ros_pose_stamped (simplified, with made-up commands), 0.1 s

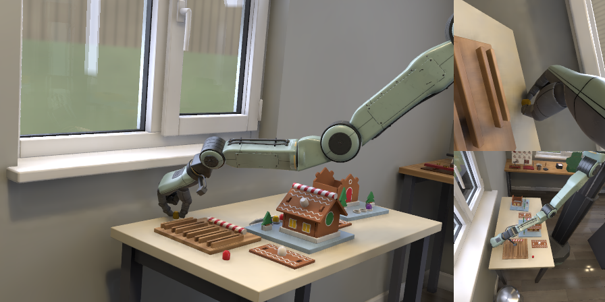R 793 -206 21, -6 -48 -87, 99 -13 0, 5, tips 20 40 149, 21 75 150, 8 52 89, -13 49 79. Base. Camera 524 1464 501, 8 -98 -17, -99 -9 8
pose: {position: {x: 0.7931, y: -0.2058, z: 0.0211}, orientation: {x: 0.729, y: 0.637, z: -0.187, w: 0.167}}
gripper: {position: 0.0051}
thumb: {thumb_x: 0.0198, thumb_y: 0.0395, thumb_z: 0.1491}
index: {index_x: 0.0211, index_y: 0.0751, index_z: 0.1502}
middle: {middle_x: 0.0082, middle_y: 0.0523, middle_z: 0.0894}
ring: {ring_x: -0.0133, ring_y: 0.0489, ring_z: 0.0792}
base: {forward: 0.0000, left: 0.0000, turn_left: 0.000}

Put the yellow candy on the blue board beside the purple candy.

pose: {position: {x: 0.7931, y: -0.2058, z: 0.0210}, orientation: {x: 0.729, y: 0.637, z: -0.187, w: 0.167}}
gripper: {position: 0.0000}
thumb: {thumb_x: 0.0207, thumb_y: 0.0470, thumb_z: 0.1463}
index: {index_x: 0.0220, index_y: 0.0679, index_z: 0.1475}
middle: {middle_x: 0.0082, middle_y: 0.0523, middle_z: 0.0864}
ring: {ring_x: -0.0133, ring_y: 0.0489, ring_z: 0.0762}
base: {forward: 0.0002, left: 0.0000, turn_left: 0.000}
